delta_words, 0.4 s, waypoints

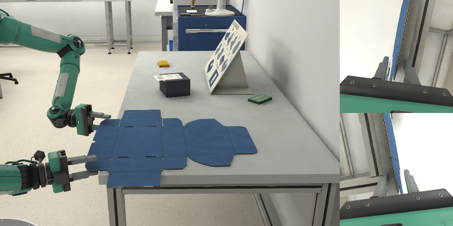R -229 566 1012, 93 0 36, 0 -100 -1, 36. L -235 567 1331, 95 0 -32, 0 100 -1, 36. Base. Camera 1349, 0 37 93, 100 1 0

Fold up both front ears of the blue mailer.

R right 1 tipaway 0 close 36 L right 1 close 36 B500500500
